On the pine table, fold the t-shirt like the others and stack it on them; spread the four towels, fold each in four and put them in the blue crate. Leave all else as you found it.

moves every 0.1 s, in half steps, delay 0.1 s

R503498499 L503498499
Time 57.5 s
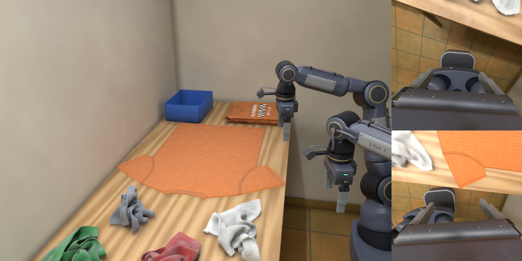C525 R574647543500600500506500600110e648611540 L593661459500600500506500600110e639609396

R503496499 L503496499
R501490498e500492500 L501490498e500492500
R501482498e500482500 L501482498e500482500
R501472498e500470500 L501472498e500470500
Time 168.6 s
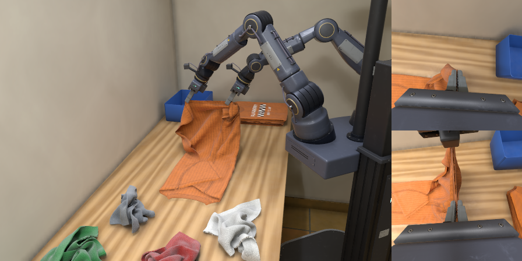C525 R528649635448584516528499596004e631568618 L480649649448584515528500596003e557554594

hold
hold
hold
R502498497
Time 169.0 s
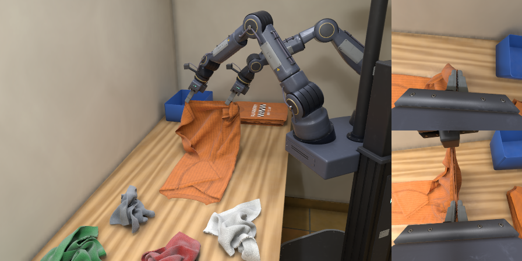C525 R528649635448584516528500596004e631568619 L481649649448584515528500596003e557554595

hold
hold
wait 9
R506498499 L505490503
L509480508
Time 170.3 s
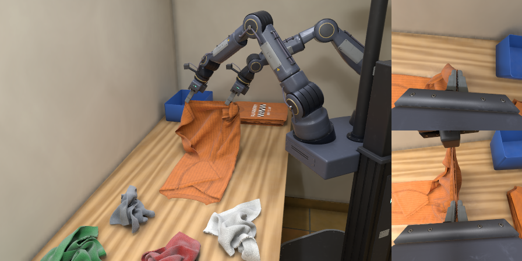C525 R528649635448584516528500596004e631568619 L481648649448584515528500596003e558554595

R508498498 L512470515
R510498499 L513466520
R513500501 L516462527
R514502504 L519460534
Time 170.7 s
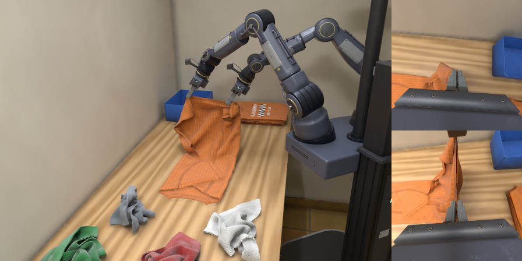C525 R529649635448584516528499596004e631567619 L483642653448584515528500596003e559553594

R516506505 L521462537
R515508507498498499500 L520468539500498500500
R517512511498498499500 L521480545
R516514515 L521492549
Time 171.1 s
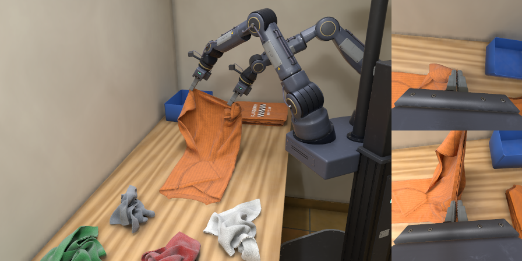C525 R532651638447584515528500596004e632566621 L488637663448584514527500596003e562553597

R517520518 L520504551
R516528522 L517514547
R517532525 L515526543
R517534525 L515532540
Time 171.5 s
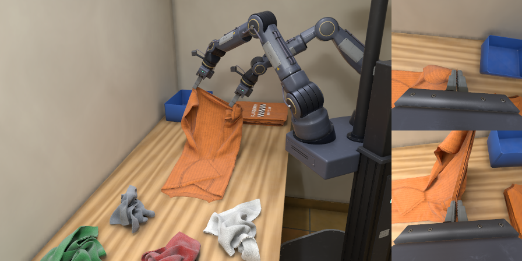C525 R534655642447583515528500596004e633568624 L491640671448585514527500596003e563557604

R517532525 L512536536
R516532522 L510538533
R516532522 L508542529
R515532521 L507544526
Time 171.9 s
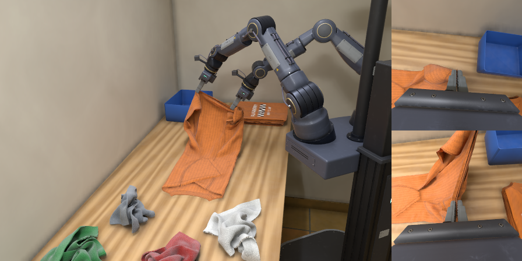C525 R536661648447583515528500596004e633571628 L494649677448584514527500596003e563562611

R513526520 L505540522
R511520516 L504534519
R510514511 L502526511
R508512505 L502518508
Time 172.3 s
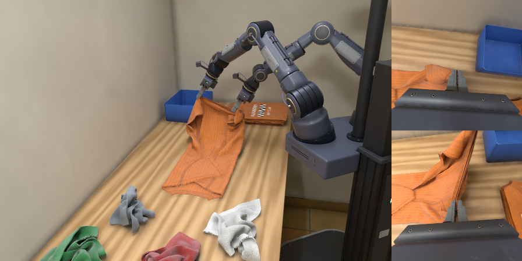C525 R537666653447584515528500596004e632573631 L495656681448584514527500596003e563567616

hold
L501502503
R507500497 L500498500
hold
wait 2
